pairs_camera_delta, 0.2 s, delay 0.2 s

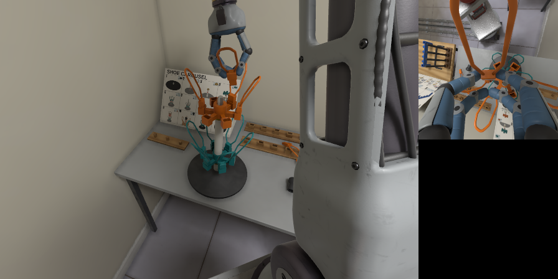R 63 -188 542, 17 88 43, -97 6 25, 21, tips 18 -18 146, 18 19 147, -18 7 142, -18 -6 142. Base. Head -19 44. Camera 698, 0 -72 -69

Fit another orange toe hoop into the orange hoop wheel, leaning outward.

position x=-13 y=+48 z=+35 rotation rx=-10.6 ry=-14.1 rz=-5.6 grip=-15 thumb thumb_x=+0 thumb_y=+10 thumb_z=-4 index index_x=+0 index_y=-15 index_z=-5 middle middle_x=+0 middle_y=-2 middle_z=-1 ring ring_x=+0 ring_y=+2 ring_z=-1 | base forward=+0 left=+0 turn_left=+0.0
